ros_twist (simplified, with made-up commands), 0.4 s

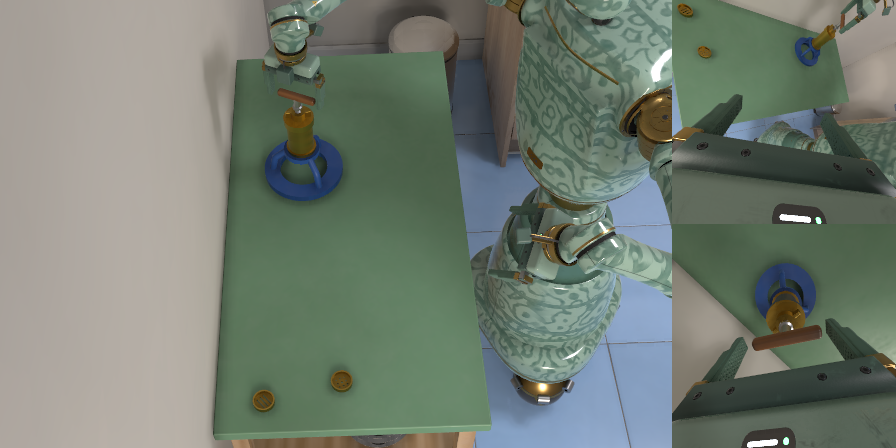R 611 -292 259, 0 -1 -100, -64 77 -1, 110. L 469 328 389, 25 -70 -67, -70 -61 38, 110. Base. Camera 1089 1039 1698, -23 -55 -81, -90 43 -4

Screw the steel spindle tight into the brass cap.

right_twist: {linear: {x: -0.049, y: -0.015, z: 0.004}, angular: {x: 0.02, y: 0.01, z: 0.04}}
right_gripper: {position: 0.110}
left_twist: {linear: {x: 0.000, y: 0.000, z: 0.000}, angular: {x: 0.00, y: 0.00, z: 0.00}}
left_gripper: {position: 0.110}
cmd_vel: {linear: {x: 0.000, y: 0.000}, angular: {z: 0.000}}
